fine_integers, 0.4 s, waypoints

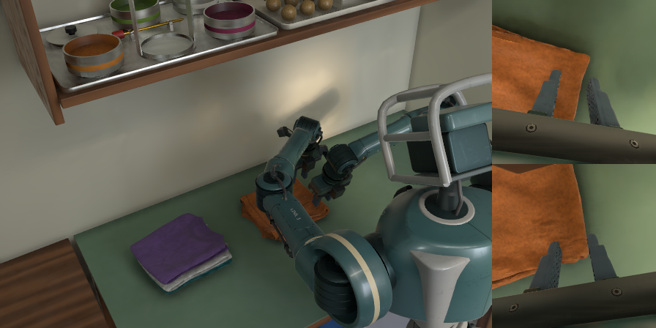R 481 -58 54, 38 -3 -93, 2 -100 3, 33. L 601 -57 56, 24 -4 -97, 1 -100 4, 33. Base. Camera -478 692 1075, 71 -38 -59, -49 -87 -4
48058,-5794,5405,30528,373,5963,3275,60125,-5744,5612,30773,208,3730,3343,0,0,0

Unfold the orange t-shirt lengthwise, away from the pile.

48037,-2626,8613,30640,818,5837,2975,60192,-2225,8759,30945,653,3570,3043,0,3,0
